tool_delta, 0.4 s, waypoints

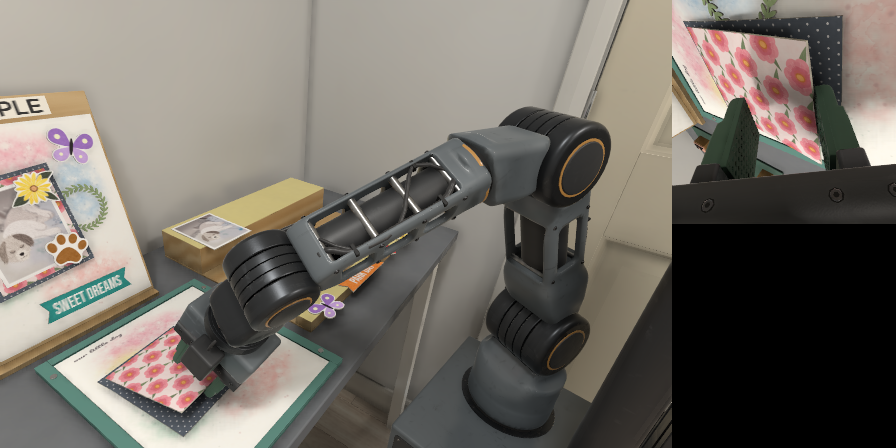R -128 373 338, -45 86 23, 76 51 -40, 44. Base. Camera 416, 4 45 89, 100 -8 0

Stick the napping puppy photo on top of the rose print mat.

R500499513467499500516
